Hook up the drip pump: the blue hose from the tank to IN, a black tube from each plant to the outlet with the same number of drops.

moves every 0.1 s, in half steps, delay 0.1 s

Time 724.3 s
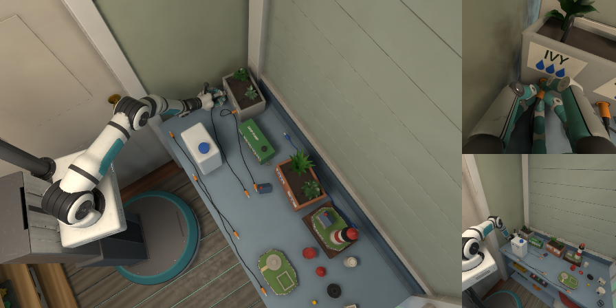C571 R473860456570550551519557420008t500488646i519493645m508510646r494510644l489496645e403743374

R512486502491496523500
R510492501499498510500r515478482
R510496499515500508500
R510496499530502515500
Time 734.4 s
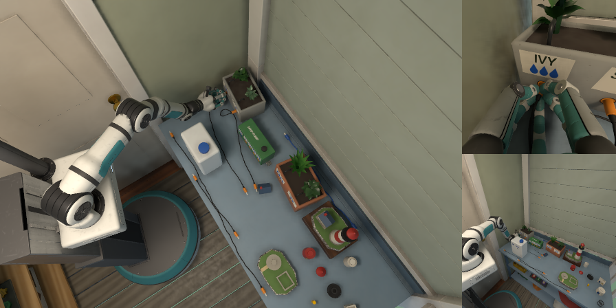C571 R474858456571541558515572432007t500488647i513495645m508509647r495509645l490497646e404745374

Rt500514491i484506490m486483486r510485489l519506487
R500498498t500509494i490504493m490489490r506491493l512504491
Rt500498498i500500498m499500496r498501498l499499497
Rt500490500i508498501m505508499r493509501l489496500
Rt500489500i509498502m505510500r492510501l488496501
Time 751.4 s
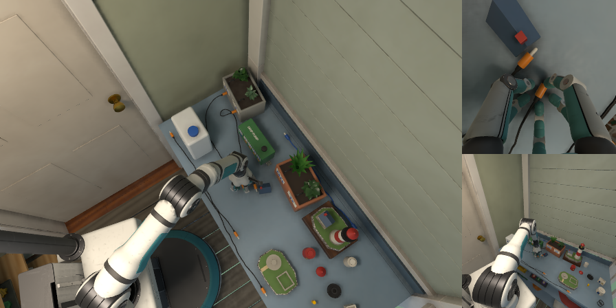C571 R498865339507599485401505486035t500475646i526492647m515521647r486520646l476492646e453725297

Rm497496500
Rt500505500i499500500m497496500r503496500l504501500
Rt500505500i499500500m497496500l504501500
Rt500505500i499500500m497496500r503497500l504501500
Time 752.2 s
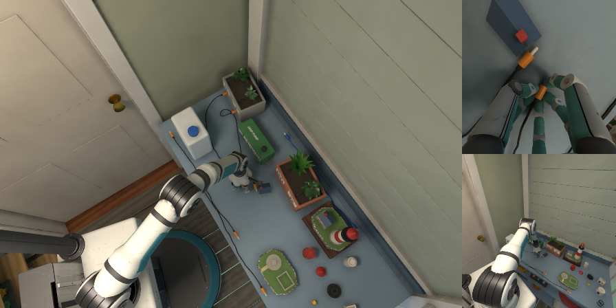C571 R498865339507599485401505486014t500486647i526491647m509512647r491513647l486495647e453725297

Rt500503498i496501499m497496497r501497498l502501498
hold
Ri497501499
hold
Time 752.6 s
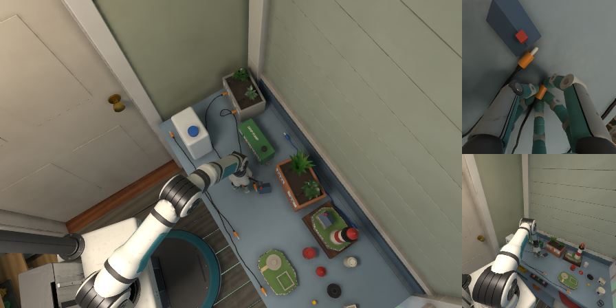C571 R498865339507599485401505486012t500486647i525492646m508511647r491512646l486495646e453725297

Rr502497499l503501499
hold
Ri497501499
R499498496t500508496i490503496m493490494r506491494l510504494
R499492496t500514492i481506491m488483487r511484488l518507488
R499486496t500518488i476508486m485478482r515479483l524508483
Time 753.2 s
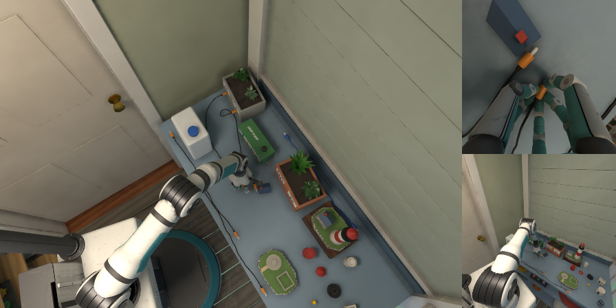C571 R498865339507599485401505486011t500487647i524492646m508511647r492511646l487495646e453725297

R498480498t500513492i484506491m489484487r510486489l516506489
R498476498i484505492m489484488r509486490l515506490
R498474498i489504495
R498470498m488484487
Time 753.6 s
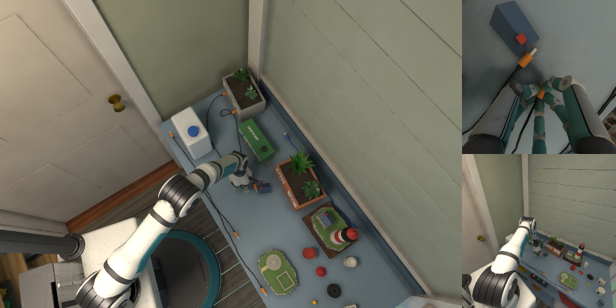C571 R498861339507599485401505486009t500487646i520493644m508510647r493510645l489496645e453721297

R498468498
R498478498
R498490498
hold
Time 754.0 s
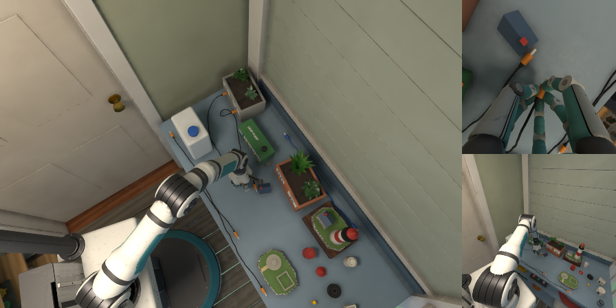C571 R498857339507599485401505486009t500487646i520493644m508510647r493510645l489496645e452717296

hold
R497488504499492496500
R496478512496480489500
R495482520491466480500
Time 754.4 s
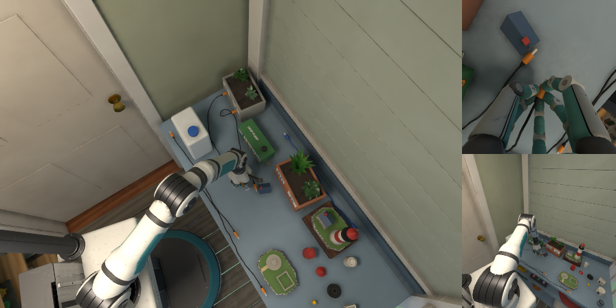C571 R498855340510598485402507482009t500487646i520493644m508510647r493510645l489496645e451716296

R492494525488454474500
R492502527486448472500t500515491m486483485r508485490l515507490
R492504527486444472500
R492504527488442474500l515508490
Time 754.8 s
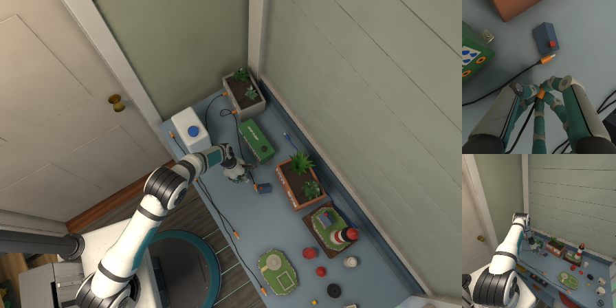C571 R498854346537591484421522443009t500487646i520493644m508510646r493510645l489496645e442716302

R492506527488440474500
R494506527489440476500t500516490i487504493m485481483r510483488l517508488
R494508529491438478500t500515491i489504495m486483485r508485490l515507490
R496508530491438480500t500516490i487504494m484481483r510483488l517508488
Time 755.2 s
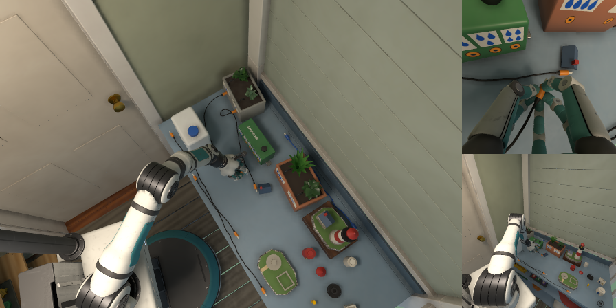C571 R497856354557582498459527413009t500487646i520493644m508510646r493510645l489496645e437718306

R496510530490438482500t500518489i484505492m483479481r511481486l519509486
R499510532492438485500t500519487i483505491m483478479r512480484l520510485
R501510533494438487500
R504510527495446491500
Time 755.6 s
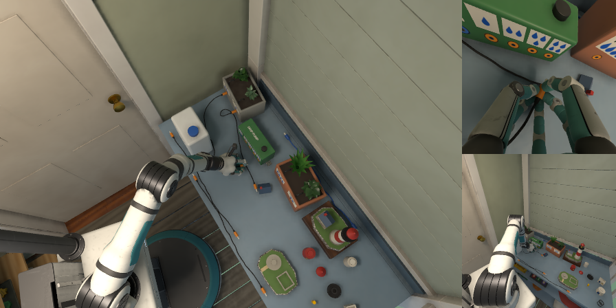C571 R497858361562576518500523403009t500488646i520493645m507510646r493510645l489496645e436720307

R507512521497456493500
R515514520501472494500
R519514519503488496500t499516489i487504493m484480482r510483487l517508488
R511508510502496498500t499514492i491503496m486484486r507486491l513507492
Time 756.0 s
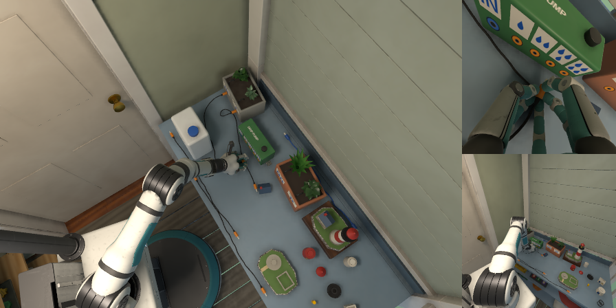C571 R500862367558574533528521406009t500488646i520493645m507510646r493510645l489496645e441725305

R504500503t499514492
Rt499514492
Rt499514491l514507491
R500496498
R511496506502496498500
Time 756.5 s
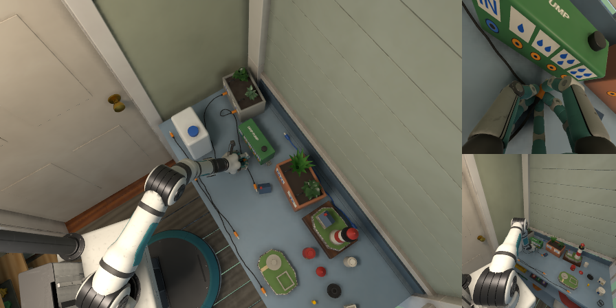C571 R500863368558574534528521406009t500487646i520494645m507510646r493510645l488496645e441726305

R522494513505492495500
R523496511503494496500t499514492i492502497
R515496508
hold
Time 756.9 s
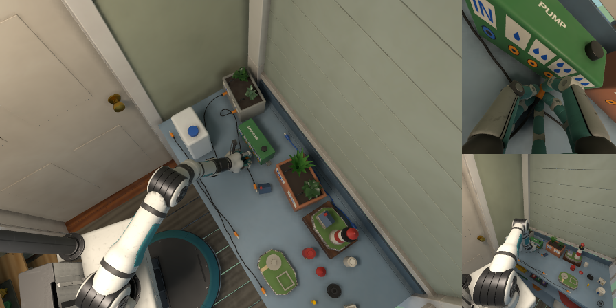C571 R505862370559572538532522408009t500487646i520493645m507510646r493510645l488496645e443728305

R500496498t499515491i492502496m487483485l514508491
hold
hold
R500498500500502502500
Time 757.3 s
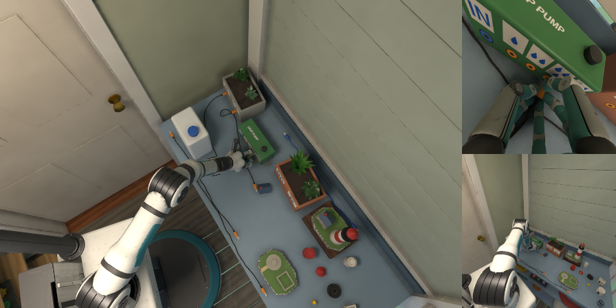C571 R505862371559572538532522408009t500487646i520493645m507510646r493510645l488496645e443728305

hold
R502496502
R502496500
R502498498500502500500
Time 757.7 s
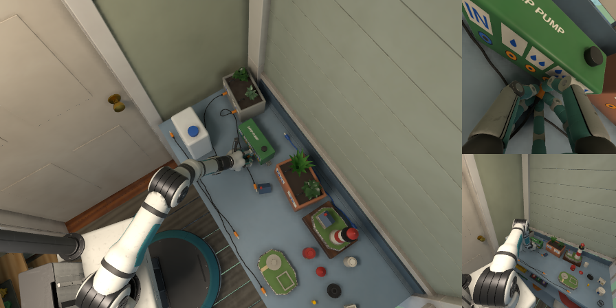C571 R506862372558572537531522408009t500487646i520493645m507510646r493510645l488496645e443728305

Rt499515491i493502497
R501500496t499515490
R501502496t499515490
R500500498t499515490
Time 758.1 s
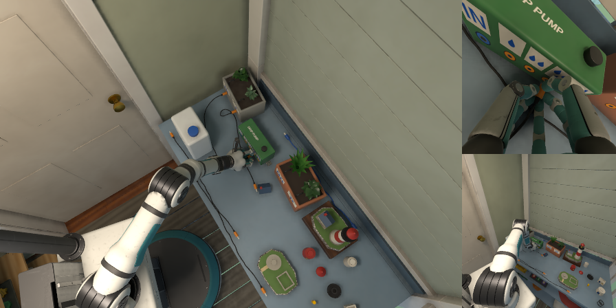C571 R506862372559572536531522407009t500487646i520493645m507510646r493510645l488496645e443729305

R500498498t499516490i492502496m486482484r509485489l515508489
R502496498t498518489i489503495m484480482r510483488l517509488
Rt498519487i487504493m483478479r512481485l520510485
Rt498520486i486504493m482477478r512480484
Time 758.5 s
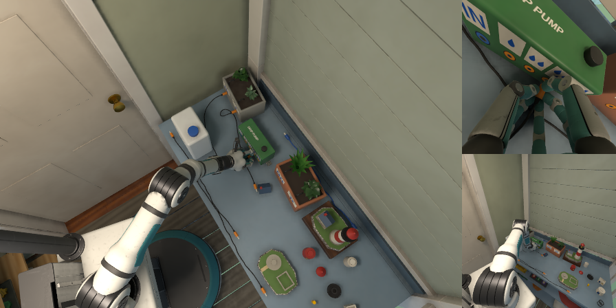C571 R506862372558573536531522407009t500488646i520493644m507510646r493510645l489496645e443729305

Rt498520486
Rt498520487l520510485
Rt498520487
Rt498519487
R504496499510500503500t498520487
R506496499519500507500t498520487
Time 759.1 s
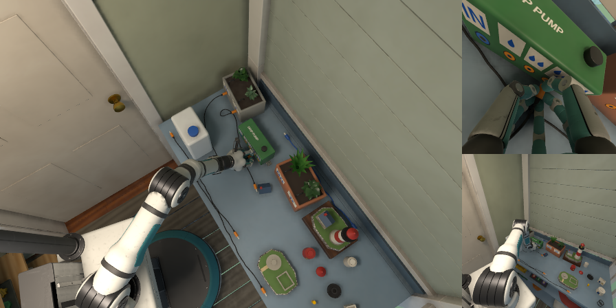C571 R506862372558573536531522407008t500488646i520493644m507510646r493510645l489497645e443729305

R507496497527500506500t498520487r512481485l521509485
R504496499530502502500t498520487
R502498500516502490500t498520487
R502496502498502475500t498520487
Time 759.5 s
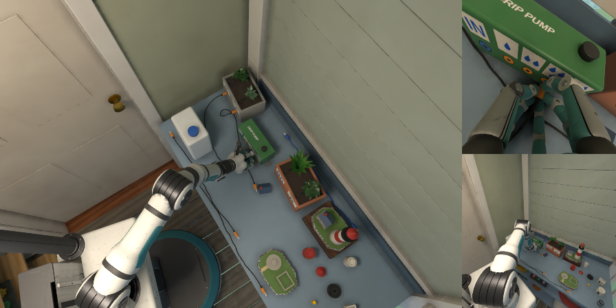C571 R507863372556566549529539413008t500488646i520493645m507510646r493510645l489497645e446730303

R501494504481502463500t500518489i480507487m485479482r514481484l522507484
R501494504476502458500
R504494501494502471500
R504492499518500486500
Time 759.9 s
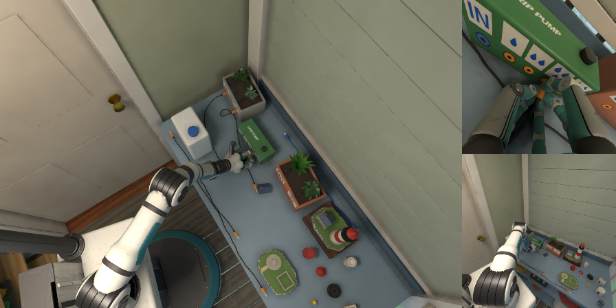C571 R507863372570558541536521409008t500488646i520494645m507510646r493510645l489496645e441735307

R504492501519500495500
hold
hold
hold
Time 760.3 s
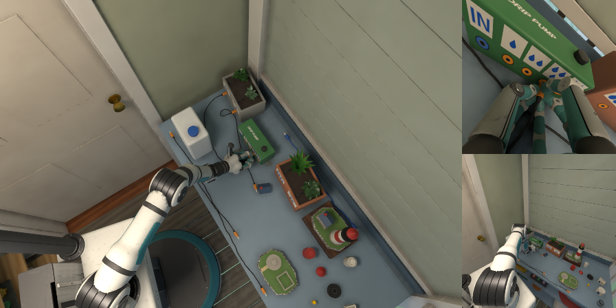C571 R507862372573551546537527411008t500488646i517494642m507510646r495509644l490496644e441738307

hold
hold
R504498499502498498500t500519487i482506489m484477480r513480484l522508484
R504500499502496498500t500520487i481506488m483477479r513480483l523508483
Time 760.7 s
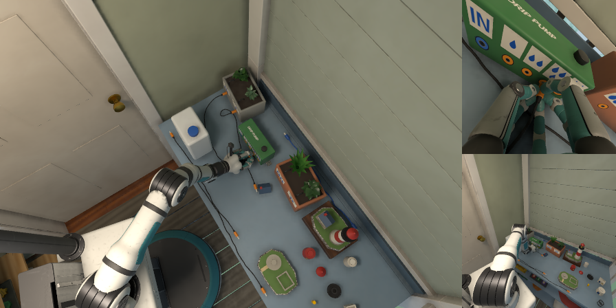C571 R507863372573550546537527411008t500488646i517495642m507510646r494509644l490496644e441738307

R506500501
R510500503498498500500
R511500506489500494500
R511500506485500492500
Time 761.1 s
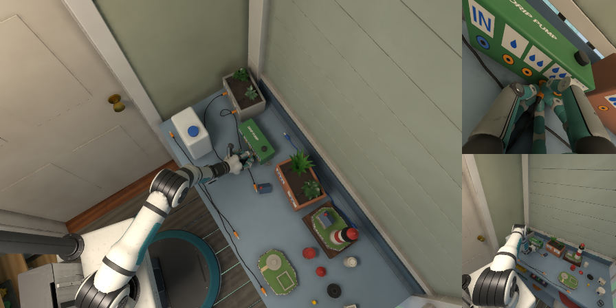C571 R507863372574549546539523411008t500488646i517495642m507510646r494509644l490496644e441739307

R515502508505500505500
R517504509528500518500
R519504509
R521504511500500502500
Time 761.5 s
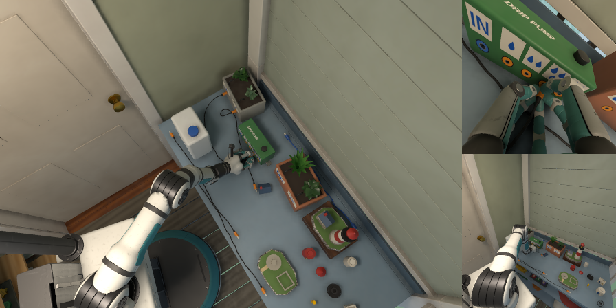C571 R508863372571549550538534414008t500488646i517495642m507510646r494509644l490496644e443739306

R520504513476500486500
R522504513463500476500
R517504509472500484500
hold
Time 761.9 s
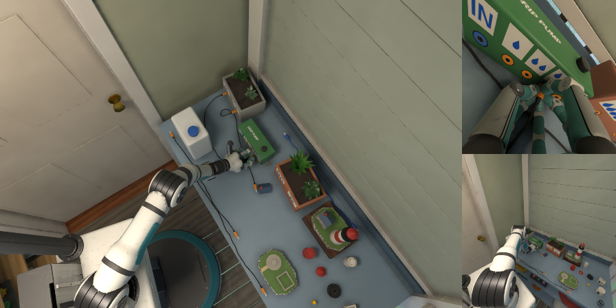C571 R509862373577549542541513410007t500488646i517496641m506511646r493509644l490495644e440741307

R516504504
R514504502500502500500
hold
R514504502500500500500
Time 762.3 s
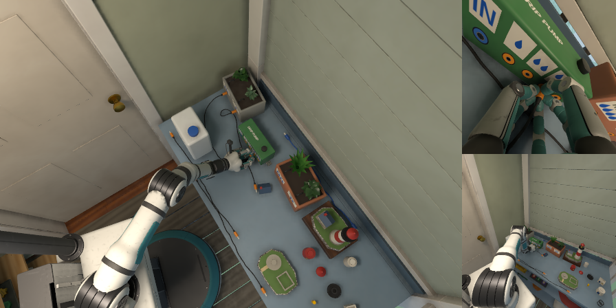C571 R509862373577548541541511409007t500488646i517496641m505511646r493509644l490495644e439741308

hold
hold
hold
R502500498t500518488i483504490m486477481r514482484l521509484
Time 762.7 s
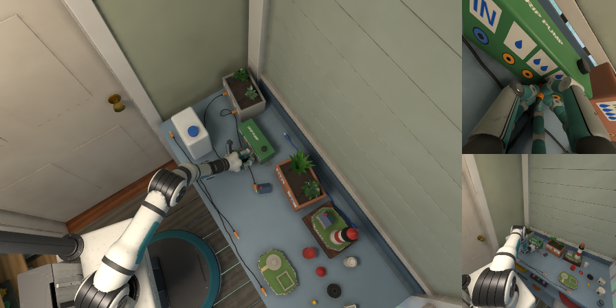C571 R509862373577548541541512410007t500488646i517496641m505511646r493509644l490495644e440741308

R495498495500500500500t500516490i486503493m488480484r512484487l518508487
Rt500514491i488503494m489482486r511486489l516507489
R498498498t500514492i489503495m489483488r510487490l515507490
R500498498500500500500t500508494i493501497m493488491r506492493l509505493
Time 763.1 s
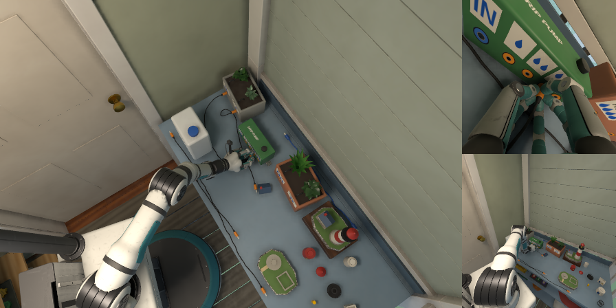C571 R508862373577548541541512410008t500488646i517496642m506511646r493509644l490495644e439740308

Rt500498498i500499501m501499497r499502499l497501499
Rt500490500i505497504m507507500r494509502l489498502
Rt500489501i506497505m508508501r493510503l488498503
Ri506497504m508508502r494509503l486497504
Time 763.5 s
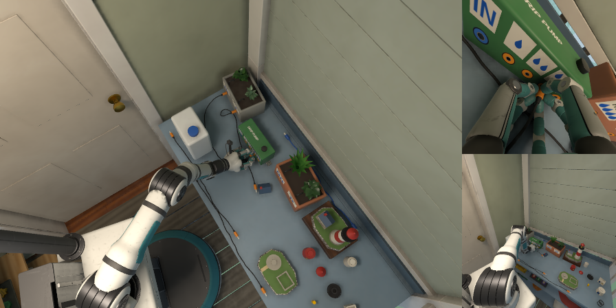C571 R509862373577548541541512410022t500480646i519494645m511515645r489515646l487495644e439740308

Rt500497501m503504501r497504501l486497504
Rl485497504
R497502495i505499502m499499500l484496505
R491500493l482496505
